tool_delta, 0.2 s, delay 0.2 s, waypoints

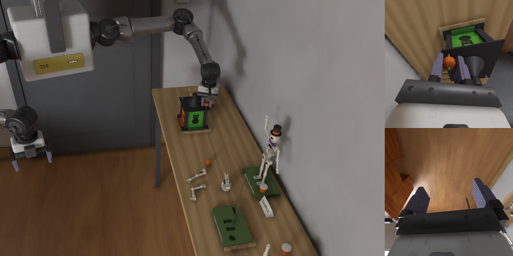R -478 899 915, 0 100 0, 89 0 46, 94. L 141 1005 1485, 0 100 0, -99 0 15, 26. Base. Camera 1166, 4 62 79, 100 -7 0

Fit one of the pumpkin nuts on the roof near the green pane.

R500499500 L500500515500500500487 B500500500
